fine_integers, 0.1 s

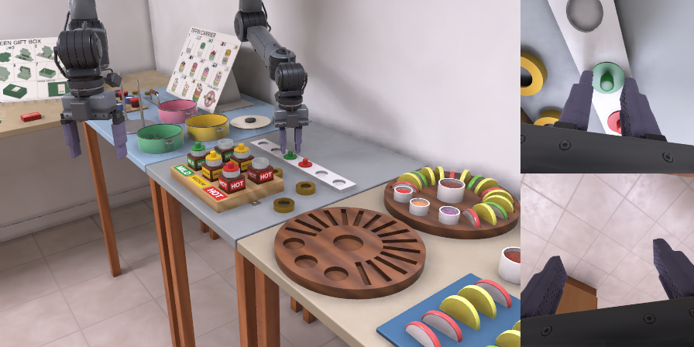R 546 -276 195, 5 0 -100, 49 87 2, 94. L 336 244 41, 0 0 -100, 23 97 0, 32. Base. Camera 1561 -265 573, -86 29 -42, 33 94 -3
54597,-27565,19522,7934,29916,203,9400,33570,24423,4089,-3622,-31197,-2,3163,0,0,0

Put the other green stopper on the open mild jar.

54639,-27573,19506,7933,29916,206,9400,33650,24382,3155,-3631,-31209,-6,3163,22,-16,3
